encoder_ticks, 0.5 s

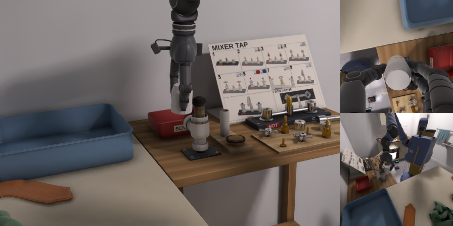R joints 141 4 -132 90 -50 46 -152, 804 65 190, 8 2 -100, 84 -54 5, 48, tips 0 -35 176, 15 35 178, -15 36 178. Torso joints 443. Base. Camera -66 778 513, 75 -58 -31, -62 -78 -5
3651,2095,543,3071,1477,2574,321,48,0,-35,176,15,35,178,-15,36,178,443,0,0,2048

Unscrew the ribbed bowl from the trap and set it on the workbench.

3556,2057,537,3060,1496,2530,351,33,0,-21,173,15,24,176,-15,24,176,443,0,0,2048
